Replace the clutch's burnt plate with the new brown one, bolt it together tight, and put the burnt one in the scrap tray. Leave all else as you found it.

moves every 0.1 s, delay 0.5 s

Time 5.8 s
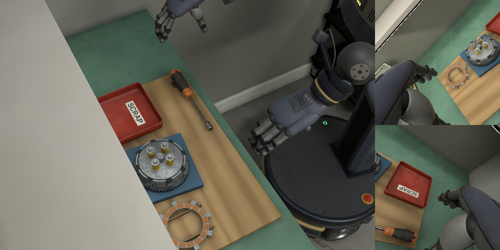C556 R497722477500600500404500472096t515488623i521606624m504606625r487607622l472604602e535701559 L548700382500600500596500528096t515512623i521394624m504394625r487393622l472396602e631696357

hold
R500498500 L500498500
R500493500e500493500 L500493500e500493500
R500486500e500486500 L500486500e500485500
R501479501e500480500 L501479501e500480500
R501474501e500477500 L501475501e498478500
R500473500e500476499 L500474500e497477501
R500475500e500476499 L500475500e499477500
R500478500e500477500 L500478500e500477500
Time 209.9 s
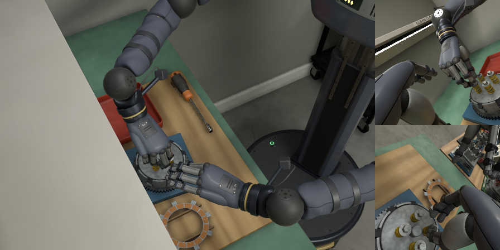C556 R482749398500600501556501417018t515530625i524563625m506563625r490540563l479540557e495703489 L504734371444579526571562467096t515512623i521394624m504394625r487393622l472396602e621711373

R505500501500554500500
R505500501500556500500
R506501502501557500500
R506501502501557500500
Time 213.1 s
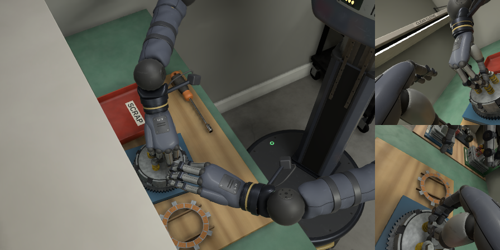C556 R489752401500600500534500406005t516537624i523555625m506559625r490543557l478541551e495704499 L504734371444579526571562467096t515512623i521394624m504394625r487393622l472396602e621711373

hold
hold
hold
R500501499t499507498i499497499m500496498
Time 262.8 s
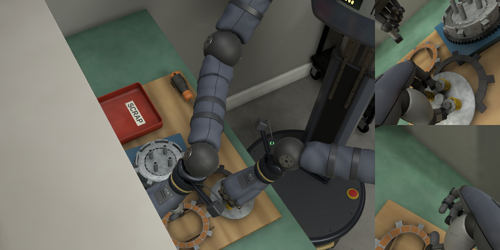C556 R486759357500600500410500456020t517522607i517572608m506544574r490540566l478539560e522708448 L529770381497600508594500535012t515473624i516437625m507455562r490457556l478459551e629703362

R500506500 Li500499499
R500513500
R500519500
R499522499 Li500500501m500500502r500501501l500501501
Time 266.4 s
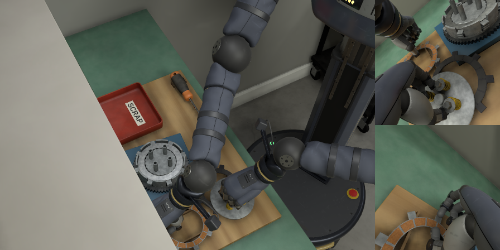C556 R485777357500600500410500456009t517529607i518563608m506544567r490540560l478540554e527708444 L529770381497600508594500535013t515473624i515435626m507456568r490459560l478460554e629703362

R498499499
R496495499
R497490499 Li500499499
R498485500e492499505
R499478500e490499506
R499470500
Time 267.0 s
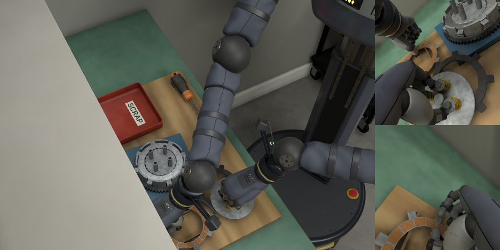C556 R485777357500600500410500456009t517529607i518563608m506544565r490541559l478541553e527708444 L529770381497600508594500535013t515473624i515435625m507456568r490459560l478460554e629703362

R500467500 Li500499501
R500467502
R497471509500501500500 Li500500501
R493477519
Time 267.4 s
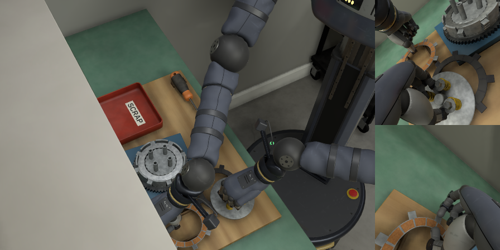C556 R484773357500600500410500456009t517529607i518563608m506544565r490541559l478541553e525708445 L529770381497600508594500535013t515473624i515435624m507456568r490459560l478460554e629703362

R489488530500502500500
R486496537500502499500
R485501540501502499500
R485501540500502500500e485509537
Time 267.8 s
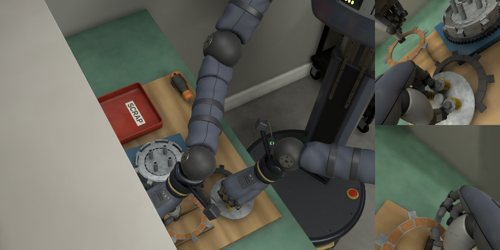C556 R484760357500600500410500456009t517529607i518563608m506544565r490541559l478541553e521707448 L529770381497600508594500535013t515473624i515434625m507456568r490459560l478460554e629703362

R485502540500502500500
R485502540500502500500 Li499500500
R486501539
R487501536501502499500
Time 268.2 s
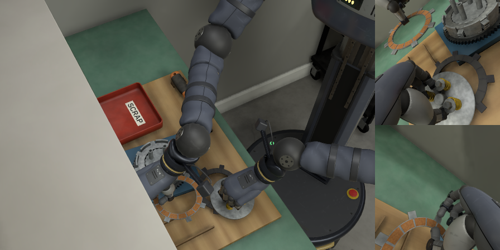C556 R480754368500600499409500459009t517529607i518563608m506544565r490541559l478541553e516712459 L529770381497600508594500535013t515473624i516435625m507456568r490459560l478460554e629703362

R490501528
R493501518500501500500
R497500508
R499500502
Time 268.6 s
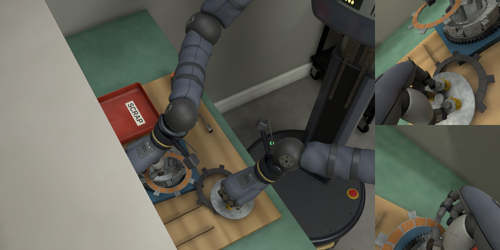C556 R473754385499600499408499461009t517529607i518563608m506544565r490541559l478541553e510716475 L529770381497600508594500535013t515473624i515435625m507456568r490459560l478460554e629703362

Li500499500
hold
hold
hold
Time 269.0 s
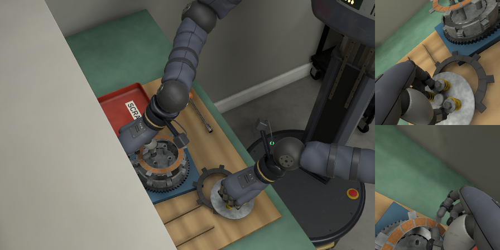C556 R469754398500600500407500463009t517529607i518563608m506544565r490541559l478541553e508717486 L529770381497600508594500535013t515473624i515435625m507456568r490459560l478460554e629703362

hold
R500499500
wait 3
R500504500501500499500
R500510501502499499500
R501514500
R501516500501500500500
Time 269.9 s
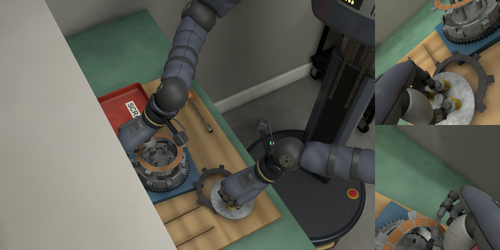C556 R469754398500600500407500463009t517529607i518563608m506544565r490541559l478541553e508717487 L529770381497600508594500535013t515473624i515435625m507456568r490459560l478460554e629703362

R500515500 Li501500500
R500513500
R501508500
hold
hold
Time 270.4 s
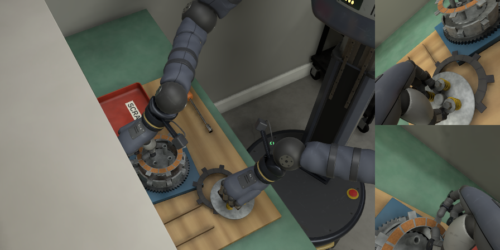C556 R469758398501600501407501462009t517529607i518563608m506544565r490541559l478541553e508717486 L529770381497600508594500535013t515473624i515435625m507456568r490459560l478460554e629703362

Li499500500
Li499500501
R499501500
R499503500501500499500
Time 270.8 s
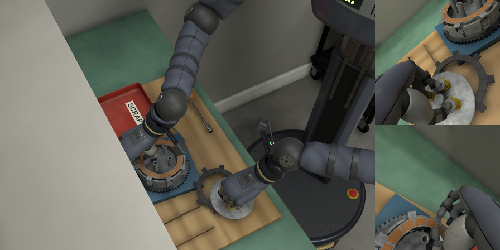C556 R469763398501600502407501463009t517529607i518563608m506544565r490541559l478541553e510718486 L529770381497600508594500535013t515473624i516435625m507456568r490459560l478460554e629703362

R500504500
R500505500
R500506500
R500505500 Li499499499
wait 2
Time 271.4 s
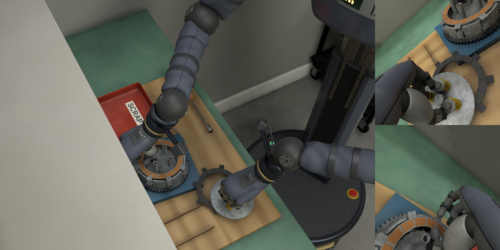C556 R469764398501600502407502463009t517529607i518563608m506544565r490541559l478541553e510718486 L529770381497600508594500535013t515473624i515436626m507456568r490459560l478460554e629703362

Li500499500
hold
R500500500i501497499r500501499 Li500499500
Rt500501500i500499500r500501500
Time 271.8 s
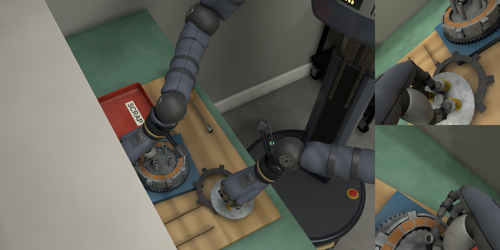C556 R469766398501600503407502463009t517529607i518563608m506544565r490541559l478541553e510719485 L529770381497600508594500535013t515473624i515436625m507456568r490459560l478460554e629703362

Rt500499500i500501500r500499500
Rt500497500i500502500r500499500 Li500499501
Rt500496501i500503500
Rt499495500i499505500r500500501
Ri499506499m500500504r500500502l500499502
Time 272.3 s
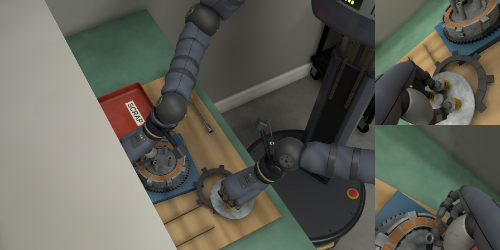C556 R469766398501600503407502463009t517529607i518563608m506544565r490541559l478541553e510719485 L529770381497600508594500535013t515473624i515435625m507456568r490459560l478460554e629703362

Rt499497499m500500506l501498503
Rt500499499m500500506r500500502
Rm500500505r500500502l501499503
Rr500500502l500500502
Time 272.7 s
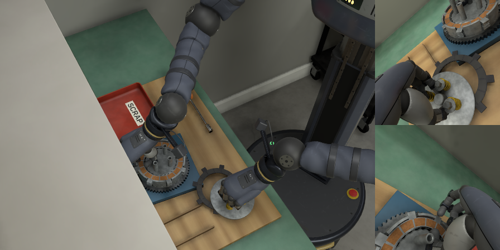C556 R469766398501600503407502463014t517526608i518566608m506544565r490541559l478541553e510719485 L529770381497600508594500535013t515473624i515435625m507456568r490459560l478460554e629703362

Rr500500502l500500502
Rm500500501r500500502l500500502
Rr500500502
Rr500500502 Li500498500
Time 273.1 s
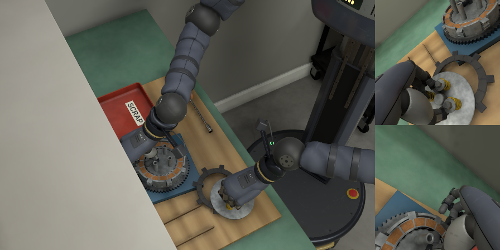C556 R469766398501600503407502463019t517523607i517571607m506543571r490540561l479539556e510719485 L529770381497600508594500535013t515473624i515435625m507456568r490459560l478460554e629703362

R500499500
R500494500 L500500500501500501500
R500487500e494496502
R500477500 L500500500501499502500
R500470500 L500499500
R500463500 L501499499501500502500i499501500
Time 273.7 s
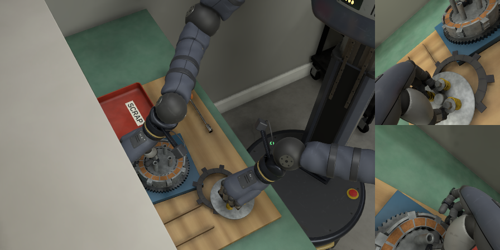C556 R469766398501600503407502463019t517523606i517571607m506543574r490540565l479539559e510719485 L529770381497600508594500535013t515473624i516435625m507456568r490459560l478460554e629703362

R500462501500499500500 L501499499501500502500i500501500
R498470505500496500500 L501499500501499502500m500500502r500500502l501500502
R496480508499493500500 L500498500501499502500r500502503l500500503
R494490513499488500500 L500499500501500502500r500502503
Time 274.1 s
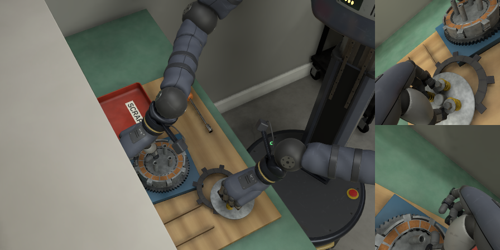C556 R469759398501600503407502463019t517523606i517571607m506543574r490540566l479539559e508717486 L529770381495599509594502535014t515473624i516434625m507456568r490459560l478460554e630703362

R493495516498484500500 L500499500501500502500i499500500m499500502r500501503l500500502
R492497517498482500500 L500499500l501500502
R492498518498482501500 L500499500501499501500m500500502
R492498518498482501500e490486533 L500499500501499502500m500500502r500500501
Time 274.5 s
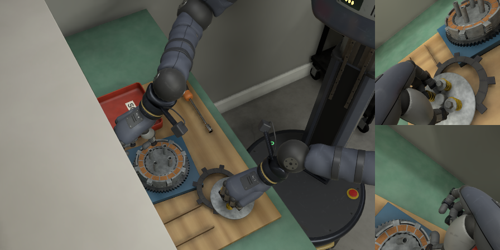C556 R468745400501600502409502459019t517523606i517571607m506543574r490540566l479539559e505714486 L530770381492599511593503536013t515473624i515434625m507456569r490459561l479461556e631704362

R492499518498482501500 L501499500501500502500m500500502l500500501
R492499518498482501500 L501499500501500502500m500500502
R492499518498482500500 L501499500501500502500m500500502
R492498518498482500500
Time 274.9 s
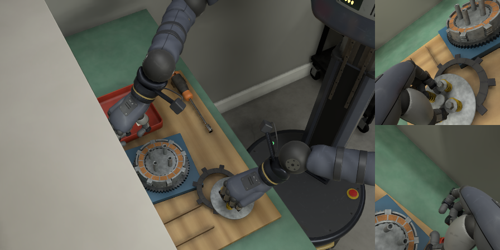C556 R465743406500600500421500439019t517523606i517571607m506543574r490540566l479539559e501712497 L529769381490599512593505536013t515473624i515434625m506457571r490460565l479461559e633704362

R492498518498482501500
R492499518498482501500
R491499518498482500500
R491498518498482500500
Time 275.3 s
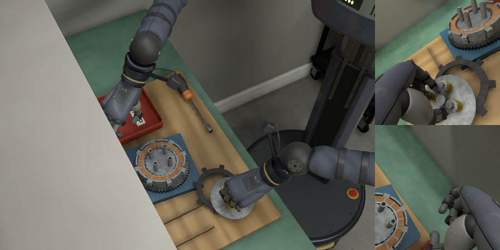C556 R462743414499600497440497420019t517523606i517571607m506543574r490540566l479539559e498706510 L529769381487598513593507537013t515473624i515434625m506457573r490460566l479461560e634705362

R492498518498482501500
R492499518498481501500
R492499518498482501500
R493498516498483501500
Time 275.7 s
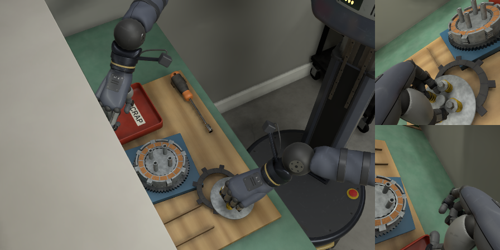C556 R458742421499600494463494407019t517523606i517571607m506543574r490540566l479539559e496699520 L529769381486598514593508537013t515473624i515434625m506457574r490460566l479461560e635705362

R494498513499486501500
R496499507499491500500
R499500502
R501500500
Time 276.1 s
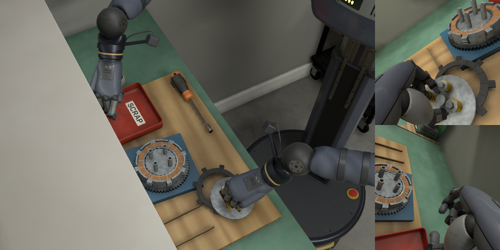C556 R454741429500600491489491401019t517523606i517571607m506543574r490540566l479539559e495694525 L529769381486598514593508537013t515473624i515434625m506457574r490460566l479461560e635705362

hold
L500500500
L500500500500499500500
L500500500501499500500t500496500i500504500
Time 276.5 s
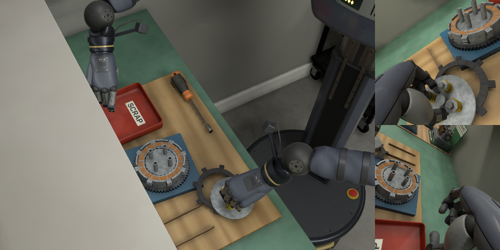C556 R452741433501599489506489401019t517523606i517571607m506543574r490540566l479539559e494693526 L529769381486598514593508537013t515473624i515434625m506457574r490460566l479461560e635705362

Li501505500
Lt501496500i501505500
Lt500501500i500505500
Lt500499500i500501500
Lt501494498i501506498l500500499
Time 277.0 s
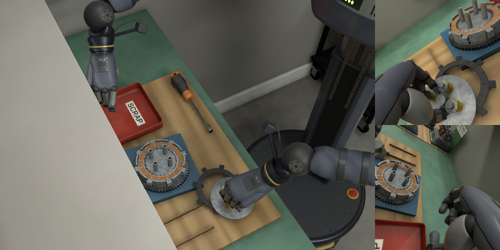C556 R452741433501599489506489401019t517523606i517571607m506543574r490540566l479539559e494693525 L529769381486598514592508538013t515473624i515434625m506457574r490460566l479461560e635705362

Lt501488497i501509497m500500497r500500497l501500497
Lt501491498i501506498
Lt501491498i501507498m500500497r500500497
Lm500500497r500500497l500500498
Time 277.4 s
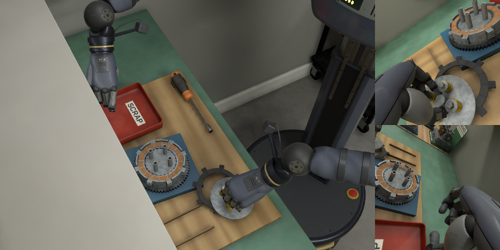C556 R452741433501599489506489401019t517523606i517571607m506543574r490540566l479539559e494693525 L529769381486598514592507538009t515472625i515438626m506457574r490460566l479461560e635705362

Li501508498m500500497l500500498
Lm500500497r500500497l500500498
Lt500490498m500500497r500500497l501499498
Li501509497m500500497l500499498
